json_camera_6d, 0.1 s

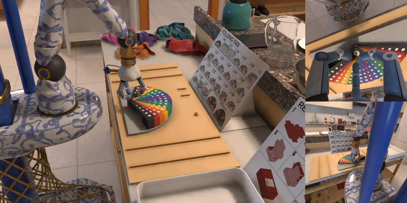R -91 -20 1368, 2 85 52, 62 -42 66, 23, tips 0 -20 132, 17 9 132, -17 9 132. Base. Camera 1573, -2 -85 -52
{"arm": {"position": [-0.091, -0.020, 1.368], "rotation": [-0.782, -0.315, 0.538, 0.623, -0.419, 0.661], "gripper": 0.023, "thumb": [0.000, -0.020, 0.132], "index": [0.017, 0.009, 0.132], "middle": [-0.017, 0.009, 0.132]}, "base": [0.000, 0.000, 0.000]}

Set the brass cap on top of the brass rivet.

{"arm": {"position": [-0.045, -0.026, 1.357], "rotation": [-0.783, -0.315, 0.537, 0.622, -0.418, 0.662], "gripper": 0.023, "thumb": [0.000, -0.019, 0.132], "index": [0.016, 0.009, 0.132], "middle": [-0.017, 0.010, 0.132]}, "base": [0.000, 0.000, 0.000]}
